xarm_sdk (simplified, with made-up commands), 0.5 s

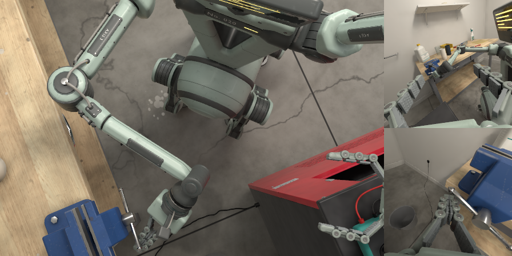R 697 -4 906, 80 -25 -54, -30 -95 0, 0. L 428 278 1147, 22 -96 -14, -97 -22 -1, 116. Camera 484 44 1824, -11 -4 -99, -38 93 0
right.set_servo_cartesian([697.4, -3.5, 905.7, 179.9, -57.3, -17.5])
right.set_gripper_position(0)
left.set_servo_cartesian([427.6, 278.5, 1147.4, -177.2, -81.8, -79.8])
left.set_gripper_position(850)

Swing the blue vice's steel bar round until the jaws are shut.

right.set_servo_cartesian([665.0, -31.8, 989.4, 180.0, -62.8, -22.4])
right.set_gripper_position(2)
left.set_servo_cartesian([427.4, 278.5, 1147.8, -176.8, -81.8, -80.2])
